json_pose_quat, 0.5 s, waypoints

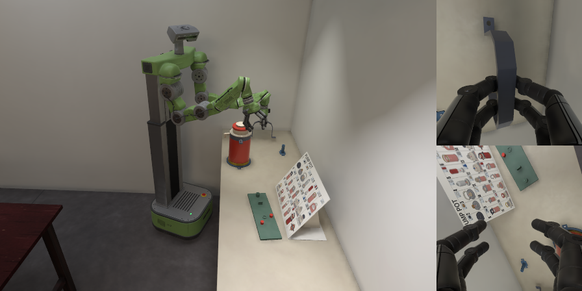R 639 -223 406, 40 -2 -91, -91 7 -40, 64, tips 19 -40 146, 18 40 146, -18 40 146, -18 -40 146. L 535 420 141, 0 23 -97, -25 94 22, 0, tips 18 6 145, 18 -4 144, -18 -6 144, -18 5 144. Base. Camera 960 -1622 1086, -32 81 -49, 93 38 2
{"right": {"position": [0.639, -0.223, 0.406], "rotation": [0.146, -0.667, 0.716, -0.147], "gripper": 0.064, "thumb": [0.019, -0.040, 0.146], "index": [0.018, 0.040, 0.146], "middle": [-0.018, 0.040, 0.146], "ring": [-0.018, -0.040, 0.146]}, "left": {"position": [0.535, 0.420, 0.141], "rotation": [0.012, -0.124, 0.986, 0.113], "gripper": 0.000, "thumb": [0.018, 0.006, 0.145], "index": [0.018, -0.004, 0.144], "middle": [-0.018, -0.006, 0.144], "ring": [-0.018, 0.005, 0.144]}, "base": [0.000, 0.000, 0.000]}

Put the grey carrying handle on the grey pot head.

{"right": {"ring": [-0.018, -0.041, 0.146]}, "left": {"position": [0.521, 0.390, 0.129], "rotation": [0.016, -0.124, 0.987, 0.104], "thumb": [0.018, -0.006, 0.139], "index": [0.018, 0.014, 0.134], "middle": [-0.018, 0.014, 0.134], "ring": [-0.018, -0.014, 0.134]}}
